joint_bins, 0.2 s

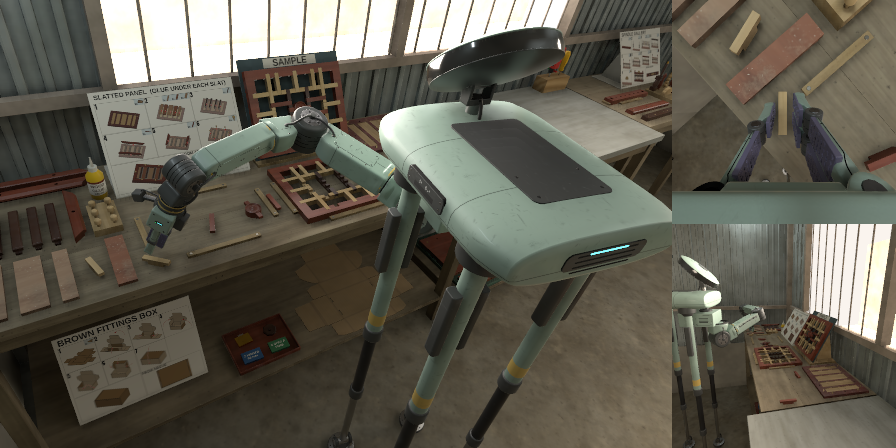R joints -39 108 -94 83 -94 78 64, 364 657 69, 21 36 -91, 86 -51 0, 22. Torso joints 578. Base. Camera -547 612 861, 70 -34 -63, -35 -93 11

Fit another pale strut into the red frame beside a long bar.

128 127 127 129 127 127 129 47 128 128 128 128
